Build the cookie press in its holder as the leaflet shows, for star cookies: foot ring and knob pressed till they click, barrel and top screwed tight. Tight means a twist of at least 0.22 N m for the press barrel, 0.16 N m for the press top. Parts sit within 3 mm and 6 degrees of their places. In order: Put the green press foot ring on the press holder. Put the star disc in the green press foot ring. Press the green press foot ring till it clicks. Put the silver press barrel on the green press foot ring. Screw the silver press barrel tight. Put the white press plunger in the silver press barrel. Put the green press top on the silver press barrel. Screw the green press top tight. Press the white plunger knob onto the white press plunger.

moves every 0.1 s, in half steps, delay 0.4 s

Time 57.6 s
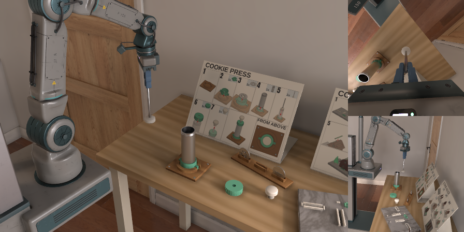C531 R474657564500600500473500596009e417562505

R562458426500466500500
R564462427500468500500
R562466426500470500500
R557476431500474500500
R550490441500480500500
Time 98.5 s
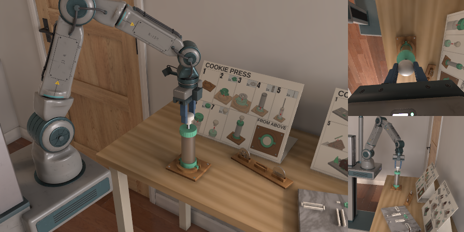C531 R510667521500600500554500584043e434567511

R501492498
R500476500
R500456500
R500436500
R492420498
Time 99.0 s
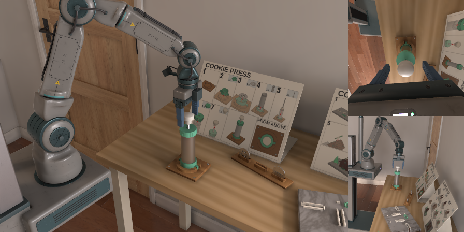C531 R510668521500600500554500584083e434567511

R479414494
R471418492
R471430492
R477448494
R485466496
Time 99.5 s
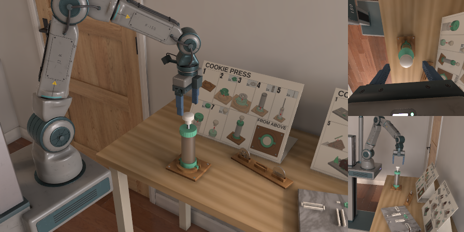C531 R510657521500600500555500584083e428565507

R492482498
hold
hold
hold
hold
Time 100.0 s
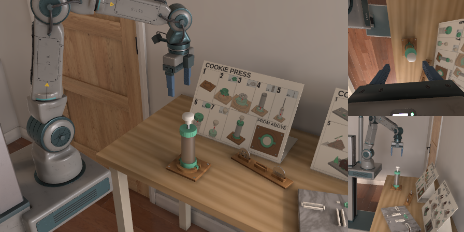C531 R503638519500600500554500584083e419561499

hold
hold
hold
hold
hold
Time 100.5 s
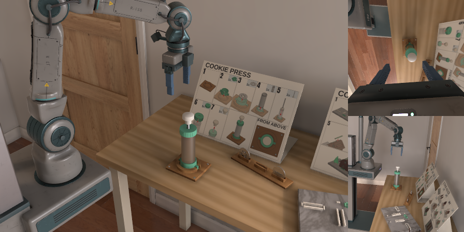C531 R503637519500600500554500584083e419561499

hold
hold
hold
hold
hold
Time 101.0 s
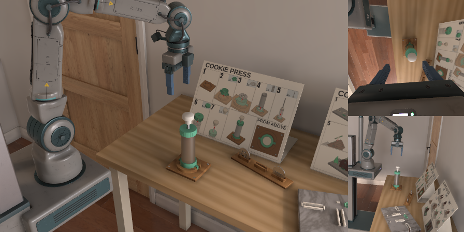C531 R503637519500600500554500584083e419561499

done
